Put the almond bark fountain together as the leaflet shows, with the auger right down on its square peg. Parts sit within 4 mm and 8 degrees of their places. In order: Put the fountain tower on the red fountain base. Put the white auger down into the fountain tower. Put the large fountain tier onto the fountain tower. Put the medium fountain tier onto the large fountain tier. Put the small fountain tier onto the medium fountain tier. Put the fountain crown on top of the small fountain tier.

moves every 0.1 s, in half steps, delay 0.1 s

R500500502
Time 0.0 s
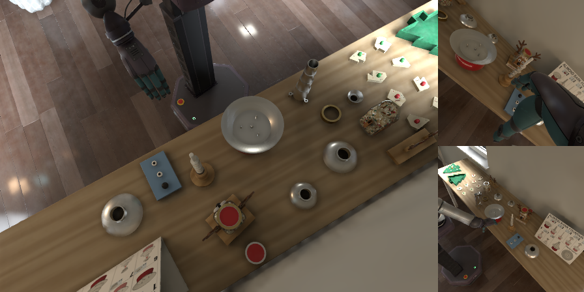C570 R440666362500600500561500421096t515488623i521606624m504606625r487607622l472604602e430552443

hold
Ri501500500r500489501l500498501
Ri502500500m501500500r500458494l502476507
Ri502500500m502500500r502437467l506446496
Rm502500500r503451448l507440468
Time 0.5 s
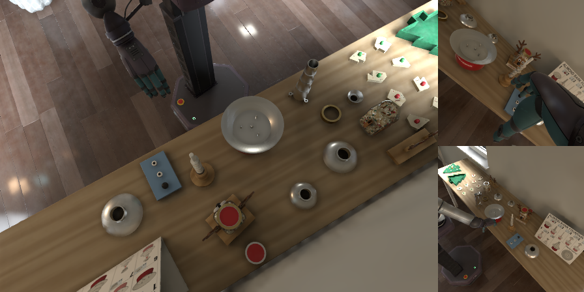C570 R440666362500600500561500421096t515488623i523605624m505606625r488561612l474575609e430552443

Rl505463455
Rl501490466
Rl500500486
Rt500501500i500499500m500499500r500500495l500501494
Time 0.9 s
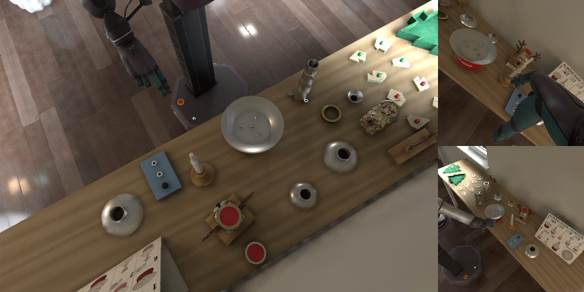C570 R440666362500600500561500421096t515488623i523606624m506606625r490540571l478538563e430552443

R512496499t500512501i500485501m500488500
R526490495500502500500
R551486485500504500500t500514501i501487500m500488500
R577486472500506500500t500505500i501496500m500495500
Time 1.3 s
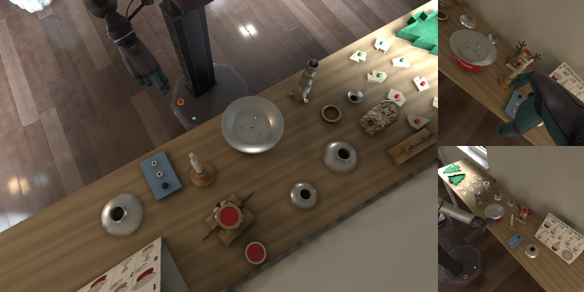C570 R442665361500600500560500420079t515499624i523591625m506595625r490540566l479539560e431552443

R602488461500508500500t500506500i500497500m500495500
R618490450500510500500t500502500m500499500
R629492445500512500500t500509500i499495500m500496500r500501499l500500499
R633494443498512500500t500501500i500499500m500499500r500501500
